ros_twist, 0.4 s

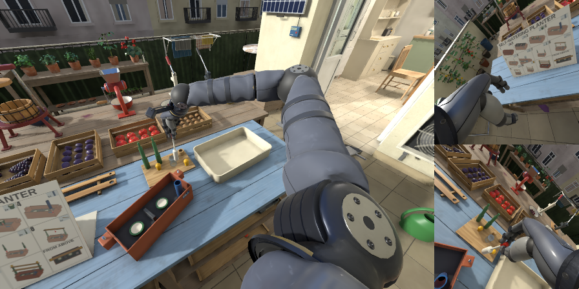R 613 -320 276, 0 0 -100, 100 -6 0, 3, tips 16 37 124, 24 54 125, 6 56 125, -10 42 57, -22 42 51. L 392 431 338, 0 0 -100, -100 -10 0, 58, tips 15 -10 125, 23 -83 125, 6 -83 125, -10 -40 66, -22 -39 59. Base. Head -46 40. Camera 109 -61 681, 53 -55 -65, -72 -69 0

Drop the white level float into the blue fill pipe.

right_twist: {linear: {x: -0.179, y: 0.131, z: 0.071}, angular: {x: 0.00, y: 0.01, z: 0.24}}
right_gripper: {position: 0.000}
right_thumb: {thumb_x: 0.000, thumb_y: 0.000, thumb_z: 0.000}
right_index: {index_x: 0.000, index_y: 0.000, index_z: 0.000}
right_middle: {middle_x: 0.000, middle_y: 0.000, middle_z: 0.000}
right_ring: {ring_x: -0.002, ring_y: 0.002, ring_z: -0.001}
right_little: {little_x: 0.000, little_y: 0.000, little_z: 0.000}
left_twist: {linear: {x: 0.000, y: 0.000, z: 0.000}, angular: {x: 0.00, y: 0.00, z: 0.00}}
left_gripper: {position: 0.058}
left_thumb: {thumb_x: 0.000, thumb_y: 0.000, thumb_z: 0.000}
left_index: {index_x: 0.000, index_y: 0.000, index_z: 0.000}
left_middle: {middle_x: 0.000, middle_y: 0.000, middle_z: 0.000}
left_ring: {ring_x: 0.000, ring_y: 0.000, ring_z: 0.000}
left_little: {little_x: 0.000, little_y: 0.000, little_z: 0.000}
cmd_vel: {linear: {x: 0.000, y: 0.000}, angular: {z: 0.000}}
head: {pan: 0.00, tilt: 0.00}
